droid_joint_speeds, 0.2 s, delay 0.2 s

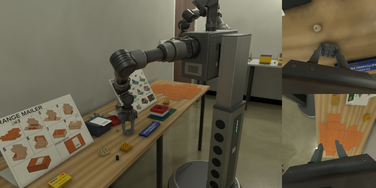R joints 137 35 -114 126 -72 33 57, 420 -238 399, 0 0 -100, 86 51 0, 40. L joints 80 85 -126 117 -48 -20 -76, 256 518 21, 0 0 -100, -18 -98 0, 47. Torso joints 763. Base. Camera -629 1229 633, 69 -64 -32, -69 -73 -3

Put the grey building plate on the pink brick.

[-0.01, -0.01, 0.00, -0.01, 0.00, 0.00, -0.01, 0.64, 0.14, -0.48, 0.23, 0.34, -0.48, -0.02, 1.10, 0.66, 0.000, 0.000, 0.000, 0.00]
